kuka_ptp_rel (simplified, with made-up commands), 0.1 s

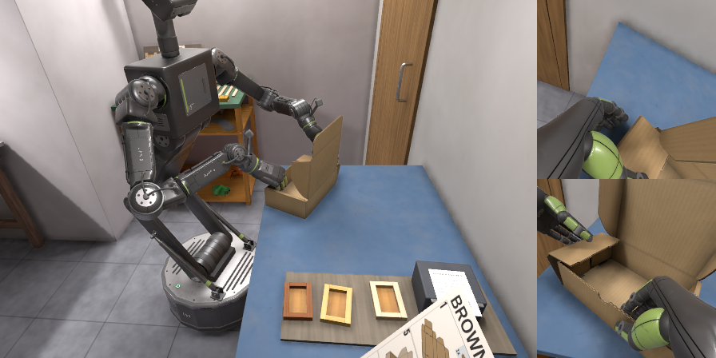R joints 31 41 -57 122 27 -59 69, 410 -47 47, -4 45 -89, 99 14 2, 0, tips 17 40 124, 22 53 125, 3 48 124, -12 47 122, -28 50 110. L joints 31 40 -42 107 36 -59 115, 536 121 79, 27 -80 -54, -69 -55 47, 79, tips 15 0 124, 21 -94 125, 4 -94 125, -12 -95 121, -28 -96 107. Torso joints 426. Base. Camera 802 -938 694, -36 76 -54, 92 39 -6

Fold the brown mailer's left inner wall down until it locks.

R: PTP_REL {A1 0.26, A2 0.07, A3 -0.09, A4 -0.19, A5 0.57, A6 0.08, A7 -0.49}
L: PTP_REL {A1 -0.03, A2 -1.06, A3 -0.37, A4 0.01, A5 -1.61, A6 -0.33, A7 0.52}
L: GRIP(79.4)
